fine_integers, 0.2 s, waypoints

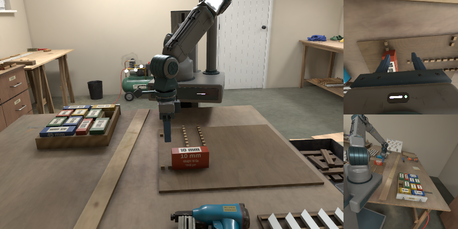R 583 61 107, -1 0 -100, -96 -27 0, 59. Base. Camera 1427 267 485, -92 -21 -34, -21 98 -3
58317,6099,10683,25018,-19000,-106,5892,0,0,0

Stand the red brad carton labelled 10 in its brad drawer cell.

59905,10966,10670,25052,-18999,-108,5892,1,1,3
